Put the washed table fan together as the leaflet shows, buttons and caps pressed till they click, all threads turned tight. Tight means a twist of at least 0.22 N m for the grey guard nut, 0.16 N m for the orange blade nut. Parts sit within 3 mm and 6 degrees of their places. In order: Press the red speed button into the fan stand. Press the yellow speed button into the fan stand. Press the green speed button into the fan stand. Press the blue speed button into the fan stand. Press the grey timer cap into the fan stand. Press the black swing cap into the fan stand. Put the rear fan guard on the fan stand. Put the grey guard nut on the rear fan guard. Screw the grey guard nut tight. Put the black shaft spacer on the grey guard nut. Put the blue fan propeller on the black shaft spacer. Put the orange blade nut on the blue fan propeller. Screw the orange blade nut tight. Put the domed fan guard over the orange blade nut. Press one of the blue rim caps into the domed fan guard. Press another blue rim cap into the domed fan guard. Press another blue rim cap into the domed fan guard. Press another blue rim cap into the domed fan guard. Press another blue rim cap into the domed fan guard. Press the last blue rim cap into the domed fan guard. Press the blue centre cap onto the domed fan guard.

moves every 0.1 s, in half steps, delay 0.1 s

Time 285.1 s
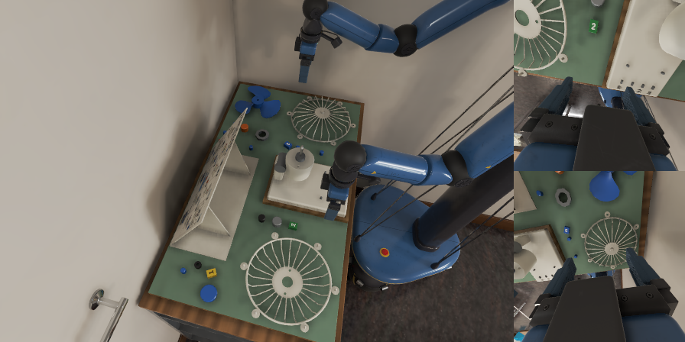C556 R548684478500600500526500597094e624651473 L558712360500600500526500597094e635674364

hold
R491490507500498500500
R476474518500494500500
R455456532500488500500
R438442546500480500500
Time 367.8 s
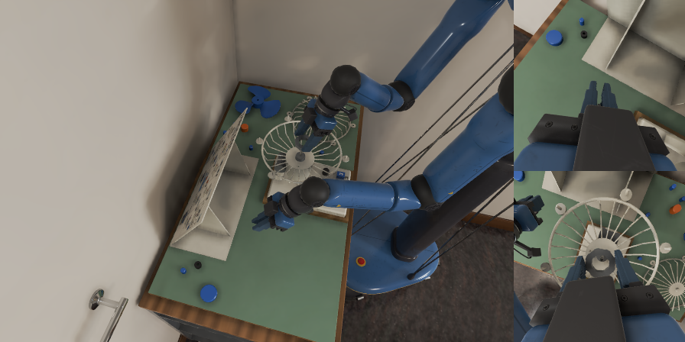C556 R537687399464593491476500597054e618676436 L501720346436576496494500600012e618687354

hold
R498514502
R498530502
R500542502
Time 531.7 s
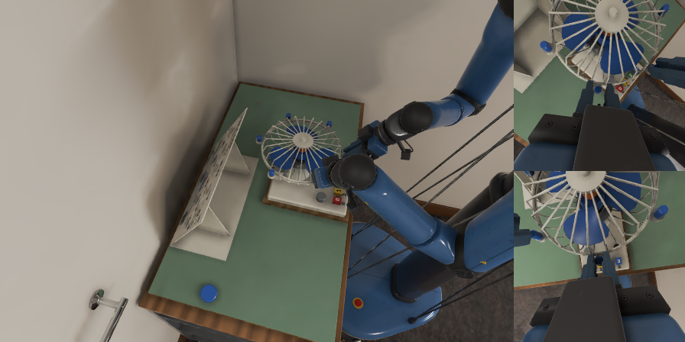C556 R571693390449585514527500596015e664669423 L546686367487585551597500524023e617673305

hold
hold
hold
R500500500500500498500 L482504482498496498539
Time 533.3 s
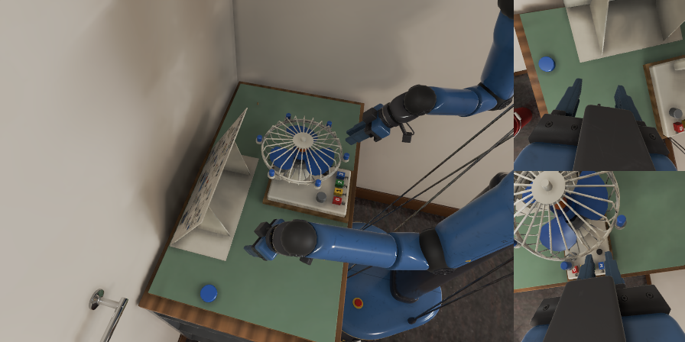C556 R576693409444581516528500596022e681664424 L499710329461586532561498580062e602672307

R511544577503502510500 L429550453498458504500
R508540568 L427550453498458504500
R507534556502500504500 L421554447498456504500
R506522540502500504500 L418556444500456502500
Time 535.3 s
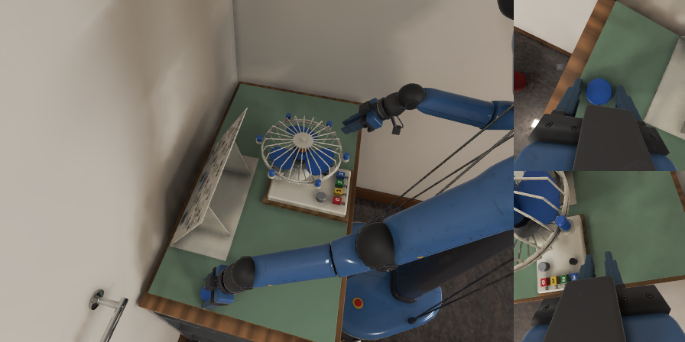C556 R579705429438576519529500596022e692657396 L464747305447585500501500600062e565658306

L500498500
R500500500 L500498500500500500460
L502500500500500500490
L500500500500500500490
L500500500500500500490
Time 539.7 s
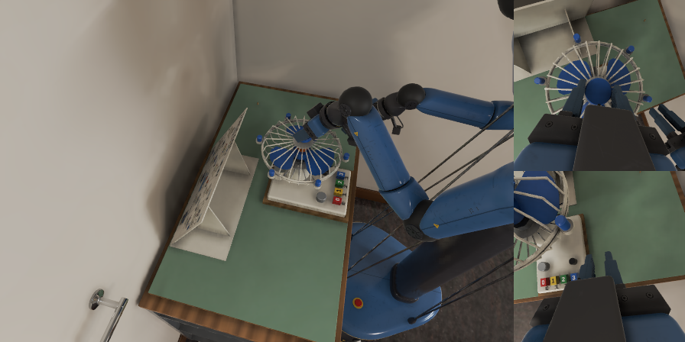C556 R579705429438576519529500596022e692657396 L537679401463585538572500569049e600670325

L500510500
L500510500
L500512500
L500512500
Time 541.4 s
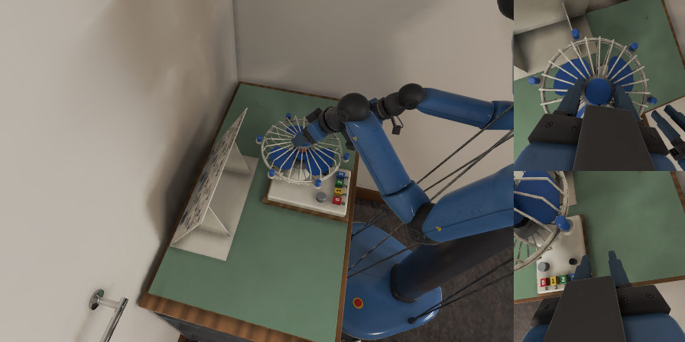C556 R579704429438576519529500596049e692657395 L537683401463585538572500570059e602670323

R500500500500500500540 L500476498
R500500500500500500532 L500458498500500500537
L499450490
L500450474
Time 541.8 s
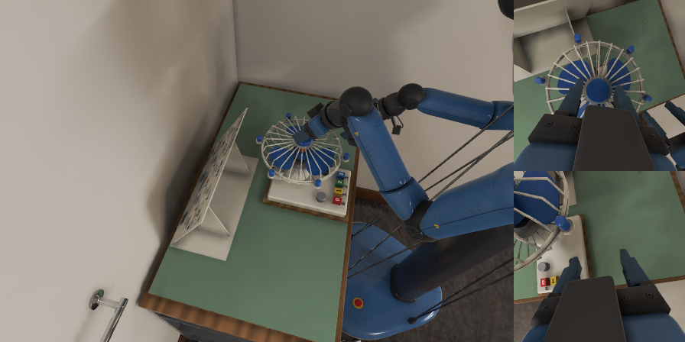C556 R579705429438576519529500596087e692657395 L537675400463585538572500569057e600669325

L500462442
L500476416
L499482404
L499482408
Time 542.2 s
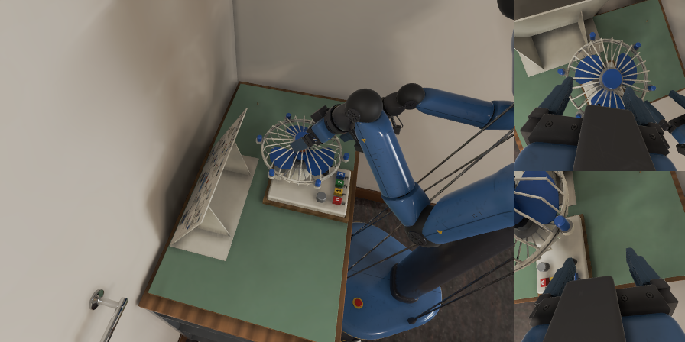C556 R579705430438576519529500596094e692657395 L537669387463585538572500569094e600670321

L499486430
L498492456
L498498480
L499500494
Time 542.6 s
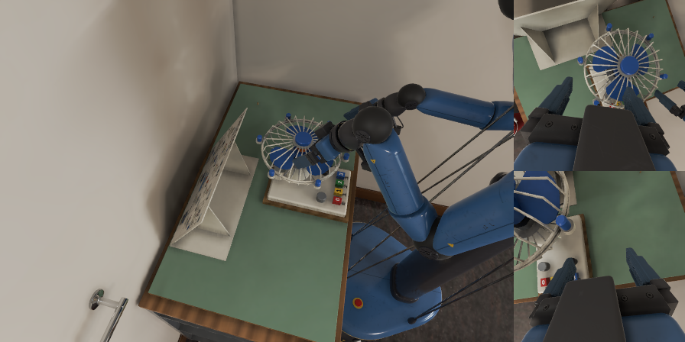C556 R579705429438576519529500596094e692657395 L537666373463585538572500570094e604672315

hold
hold
hold
hold
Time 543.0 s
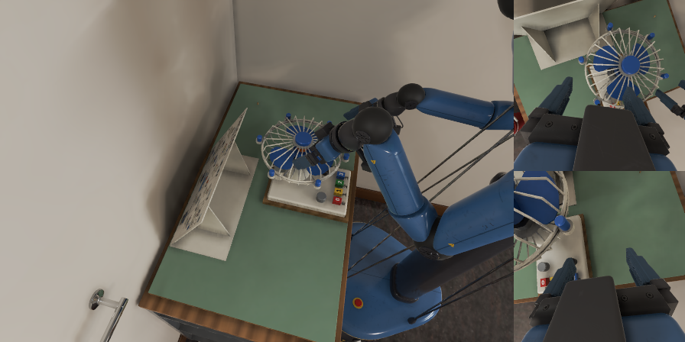C556 R579705429438576519529500596094e692657395 L537666373463585538572500570094e604672315

hold
L500500500
hold
hold
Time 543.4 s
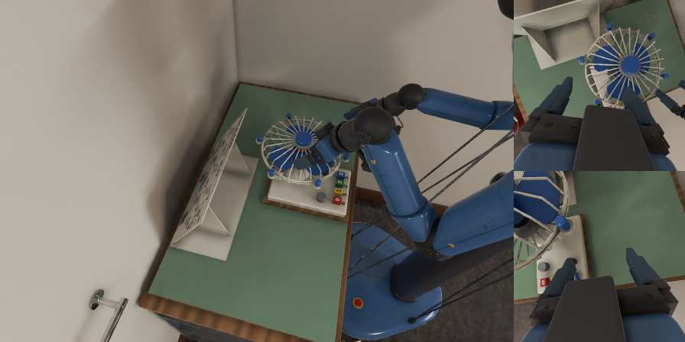C556 R579705429438576519529500596094e692657395 L537666373463585538572500570094e604672315

hold
hold
hold
hold
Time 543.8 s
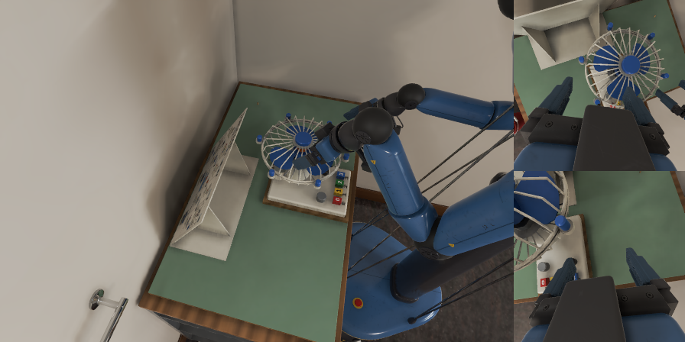C556 R579705429438576519529500596094e692657395 L537666373463585538572500570094e604672315

done
